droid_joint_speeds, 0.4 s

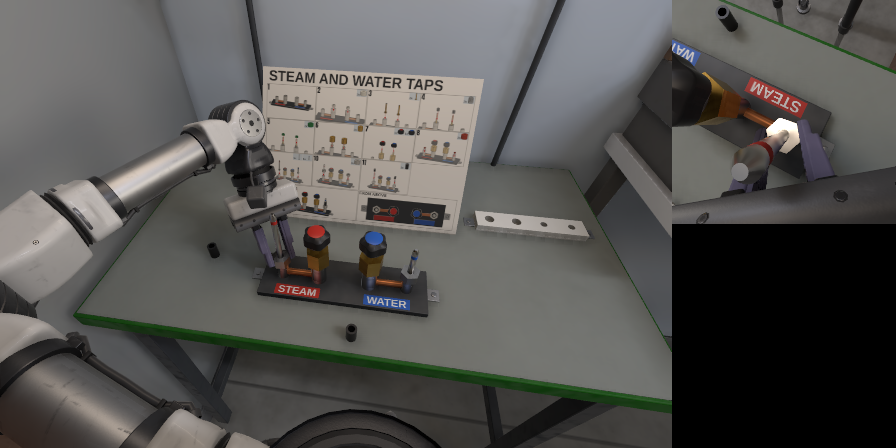R joints -81 100 88 106 57 100 115, 594 163 64, -34 -27 -90, -62 79 0, 28. Torso joints 572. Base. Head 8 46. Camera 250 12 515, 69 10 -72, 15 -99 0

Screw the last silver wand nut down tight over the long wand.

[0.04, 0.00, 0.01, -0.01, 0.03, 0.06, 0.15, 0.83, 0.001, 0.000, 0.000, 0.000, 0.00, 0.00]
